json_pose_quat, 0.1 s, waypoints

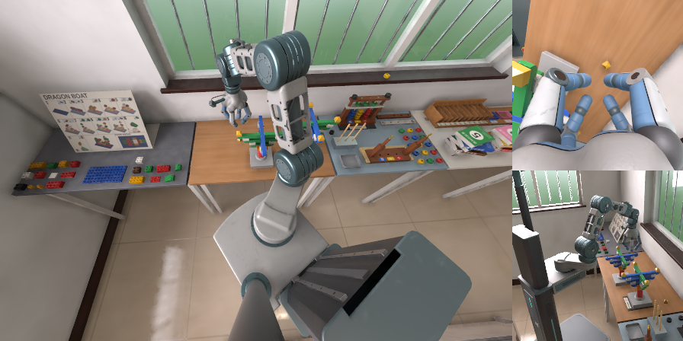R 533 -162 934, 0 0 -100, 66 -75 0, 35, tips 0 -27 157, 27 0 158, 0 27 158, -27 0 158. Base. Head -36 61. Camera -7 124 1529, 39 -29 -88, -59 -80 0
{"arm": {"position": [0.533, -0.162, 0.934], "rotation": [0.000, -0.936, -0.351, 0.002], "gripper": 0.035, "thumb": [0.000, -0.027, 0.157], "index": [0.027, 0.000, 0.158], "middle": [0.000, 0.027, 0.158], "ring": [-0.027, 0.000, 0.158]}, "base": [0.000, 0.000, 0.000], "head": [-0.636, 1.067]}

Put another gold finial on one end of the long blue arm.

{"arm": {"position": [0.558, -0.175, 0.838], "rotation": [-0.004, -0.954, -0.299, -0.001], "gripper": 0.034, "index": [0.027, 0.000, 0.157], "ring": [-0.027, 0.000, 0.157]}, "base": [0.000, 0.000, -0.001], "head": [-0.628, 1.066]}
